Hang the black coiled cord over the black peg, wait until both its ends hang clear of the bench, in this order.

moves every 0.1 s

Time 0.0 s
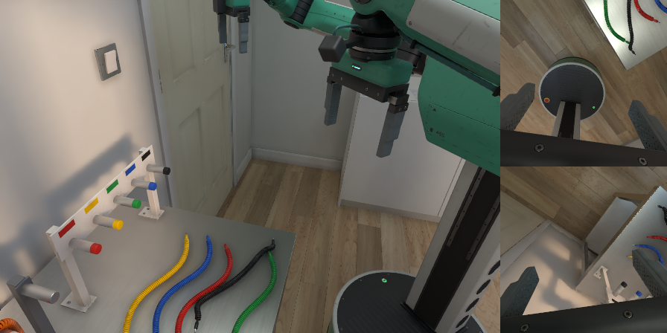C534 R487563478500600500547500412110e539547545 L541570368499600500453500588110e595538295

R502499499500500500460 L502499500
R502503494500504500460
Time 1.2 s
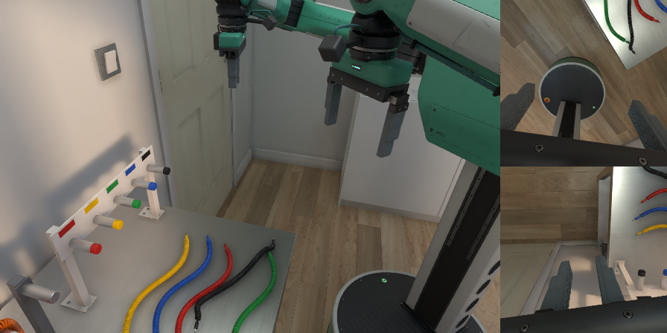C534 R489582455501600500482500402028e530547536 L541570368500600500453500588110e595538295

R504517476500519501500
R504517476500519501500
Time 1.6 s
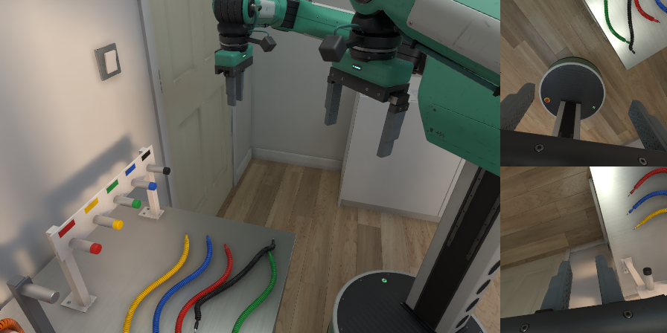C534 R490589445501600500456500410028e526547530 L541570368500600500453500588110e595538295

R503517476500519500500
R503517475500519501500
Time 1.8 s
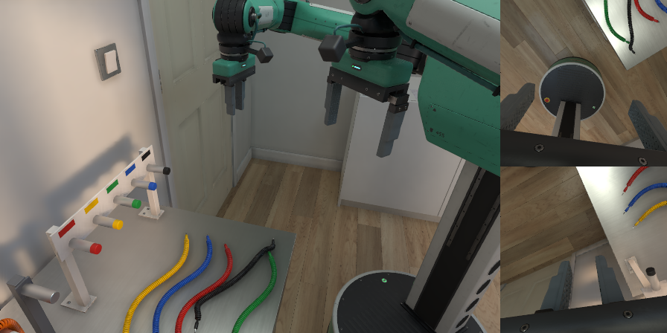C534 R491593439501600500444501417028e524547527 L541570368500600500453500588110e595538295

R504517475500519501500
R504517475499519500500
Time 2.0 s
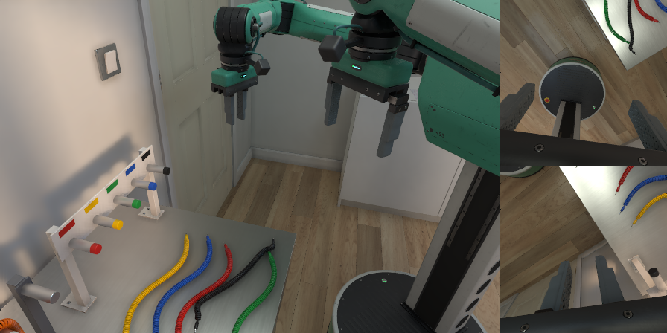C534 R491597434500600500432500426028e521548523 L541570368500600500453500588110e595538295

R504517476499519500500
R504518476500519501500
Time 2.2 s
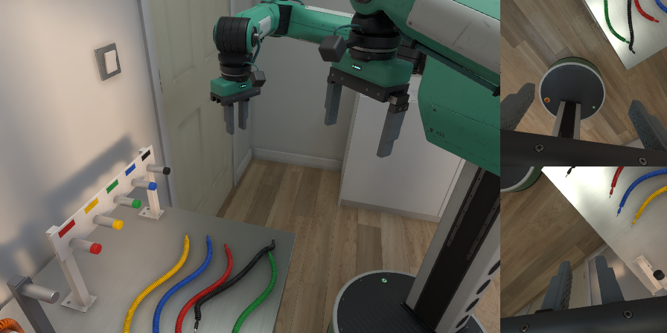C534 R492601429500600500422500437028e519548519 L541570368500600500453500588110e595538295

R504518476500518501500e489502478
R503517476499518500500e490502479
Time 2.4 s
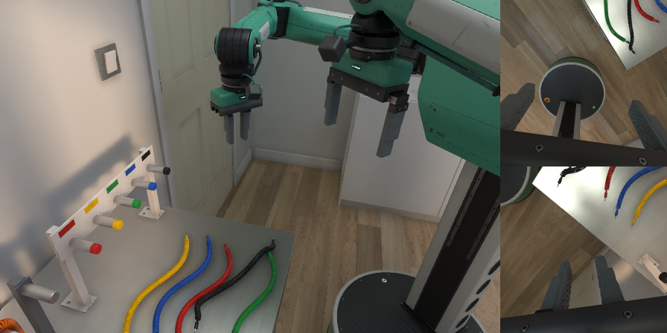C534 R492605424500600500415500448028e517549515 L541570368500600500453500588110e595538295

R503516476499519500500e490502477
R504517476500519500500
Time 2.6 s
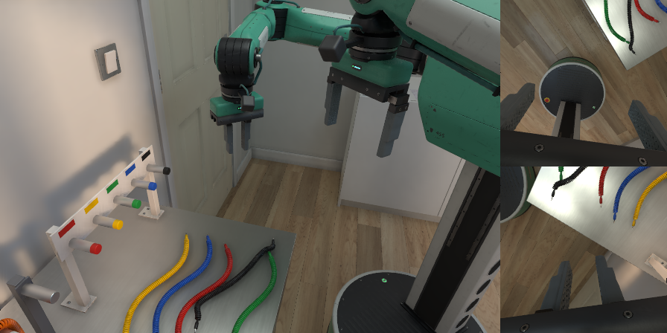C534 R492609419500600500408500461028e515549510 L541570368500600500453500588110e595538295

R504517476500519501500
R504517476500519501500
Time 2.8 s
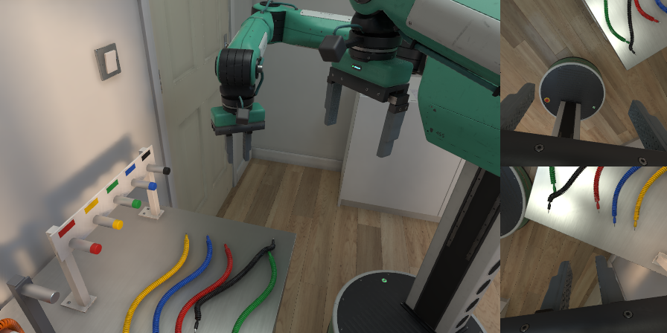C534 R493613414500600500403500474028e513550506 L541570368500600500453500588110e595538295

R504517476499519500500
R504518476499519500500
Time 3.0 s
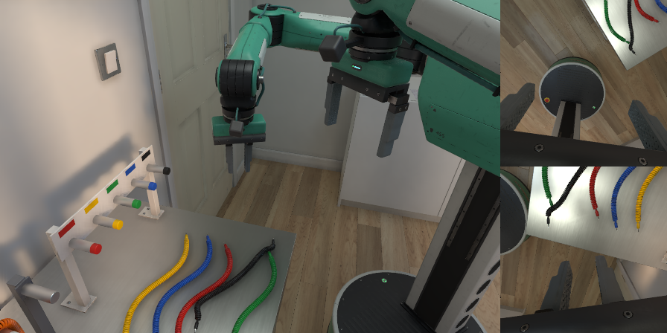C534 R493617409500600500401500488028e511552501 L541570368500600500453500588110e595538295

R503518476500519501500
R503518476500519501500
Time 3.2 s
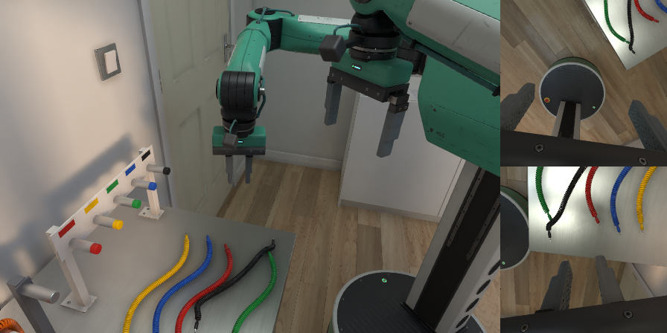C534 R494621404500600500400500502028e510553496 L541570368500600500453500588110e594538295

R504518476499519500500
R504519477499519500500
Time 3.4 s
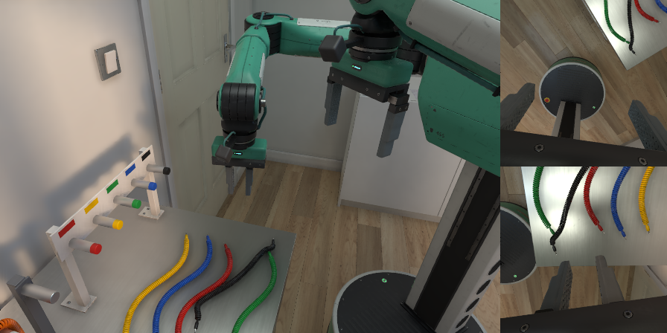C534 R494625399500600500401500516028e508555491 L541570368500600500453500588110e594538295

R504519478500519500500
R503520478500519500500e496508474
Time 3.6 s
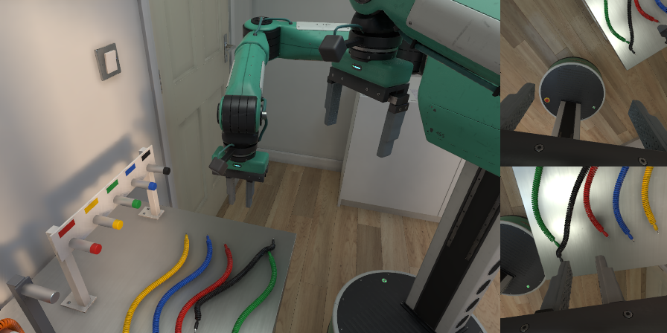C534 R495629395501600500405500530028e508557486 L541570368500600500453500588110e595538295

R503521479500519501500
R503521480500519501500
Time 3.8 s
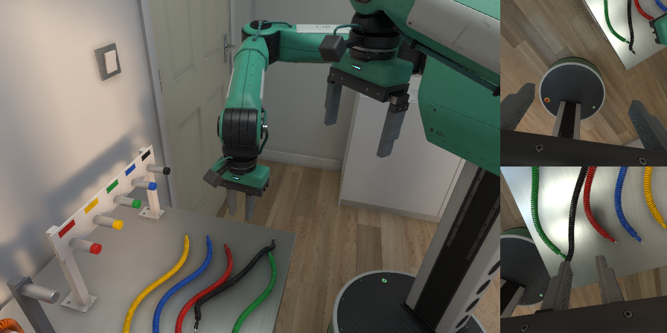C534 R495634390500600500410500543028e507559481 L541570368500600500453500588110e594538295

R504522482500519500500
R503524483499518500500
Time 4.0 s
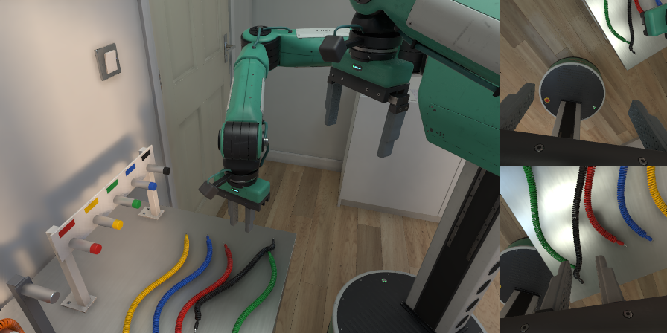C534 R495639386500600500417500555028e507562477 L541570368500600500453500588110e595538295

R503525484499516501500
R502525488500511501500
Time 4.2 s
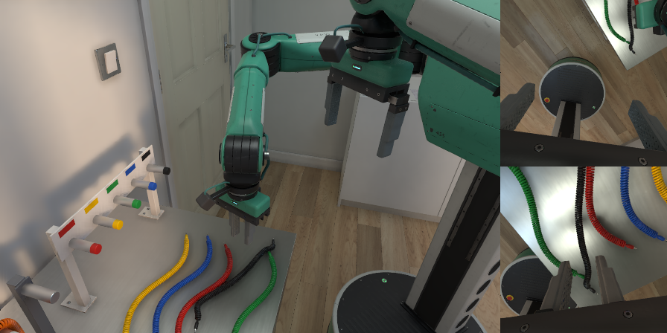C534 R496645383500600500423500564028e507565473 L541570368500600500453500588110e595538295

R502523492
R501516497
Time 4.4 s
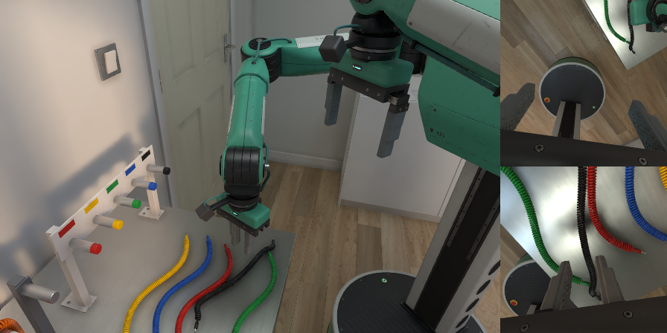C534 R496650382500600501425500566028e507568470 L541570368500600500453500588110e595538295

R501507499
hold
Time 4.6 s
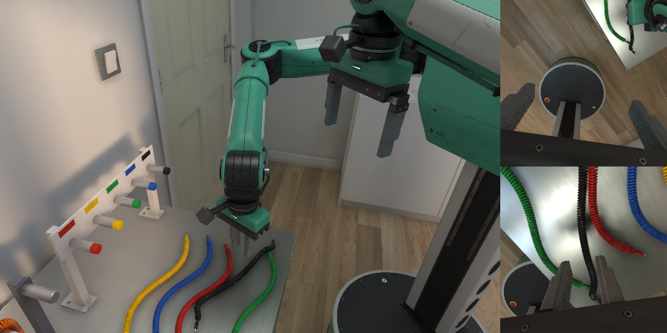C534 R496651382500600500424500565028e507569470 L541570368500600500453500588110e595538295

hold
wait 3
R502498500
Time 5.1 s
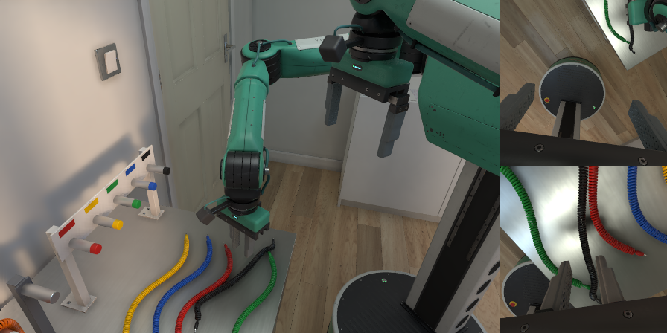C534 R496651382500600500424500565028e507569470 L541570368500600500453500588110e595538295

hold
R502498501
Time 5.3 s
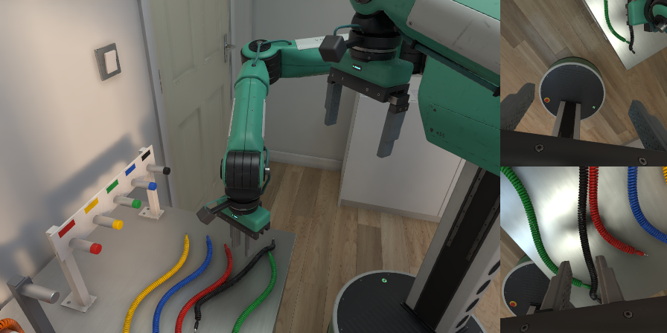C534 R496651382500600500424500565028e507569470 L541570368500600500453500588110e595538295

hold
hold
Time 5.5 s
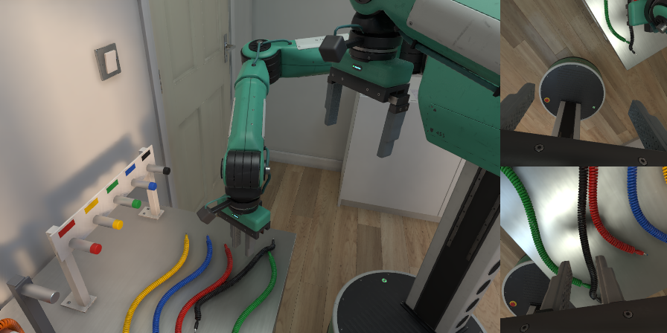C534 R496650382500600500424500565028e507569470 L541570368500600500453500588110e595538295

R501507499
R501516498
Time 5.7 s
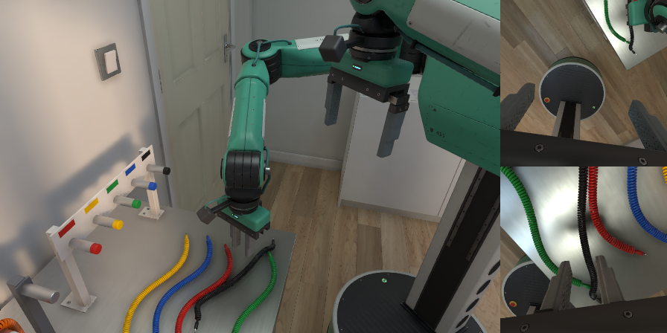C534 R496651382500600500424500565028e507569470 L541570368500600500453500588110e594538295

R501524498500501500500
R500527498
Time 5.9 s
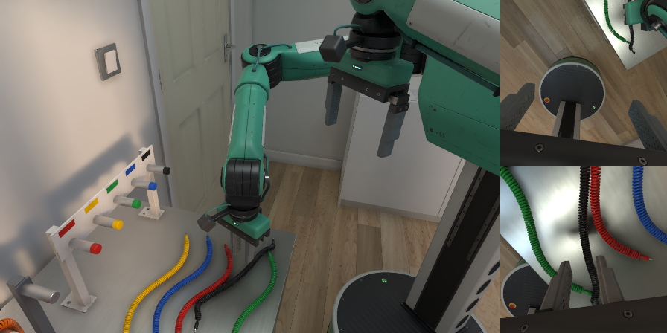C534 R496657381500600500425500566028e508572468 L541570368500600500453500588110e594538295

R500528498
R501527498
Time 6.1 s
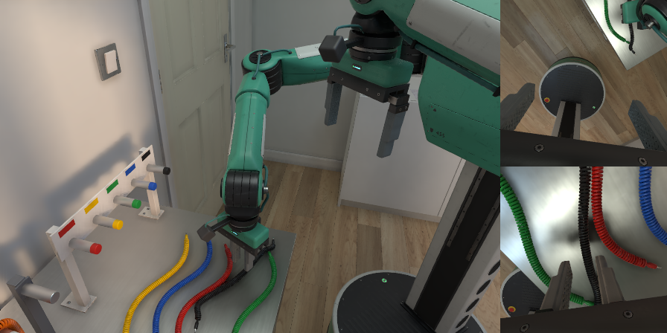C534 R496663381500600500425500566028e508575467 L541570368500600500453500588110e594538295

R501523499
R501518500
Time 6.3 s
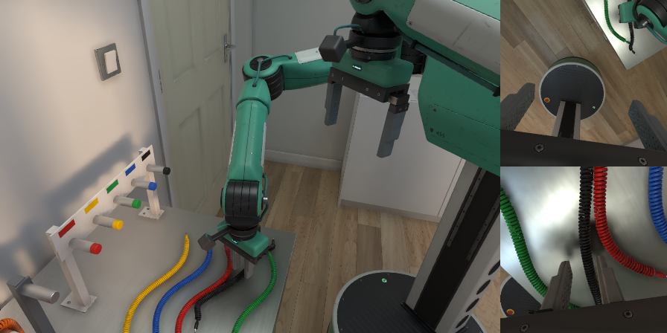C534 R496668380500600500425500566028e509578465 L541570368500600500453500588110e595538295

R501513500e502507495
R501509500e501503494
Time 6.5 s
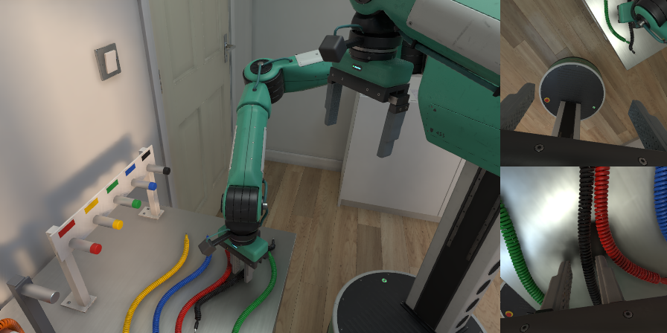C534 R496671380500600500425500566028e509580465 L541570368500600500453500588110e595538295

R501504500
hold
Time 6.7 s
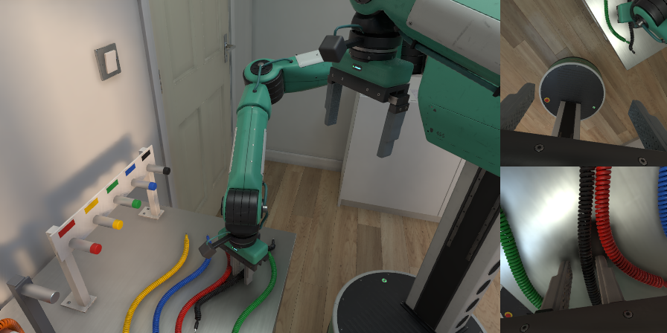C534 R496673380500600500425500566028e509580464 L541570368500600500453500588110e595538295

hold
hold
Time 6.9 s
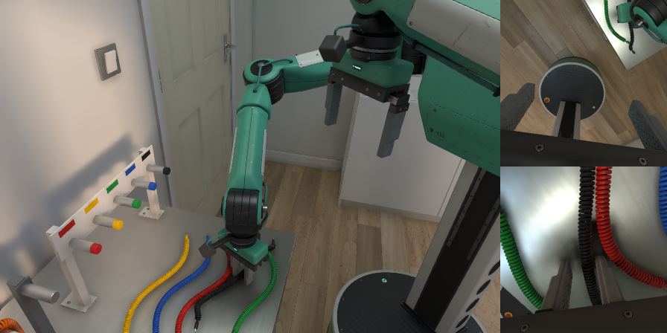C534 R496673380500600500425500566028e509580464 L541570368500600500453500588110e595538295

R501499500500501500472
hold
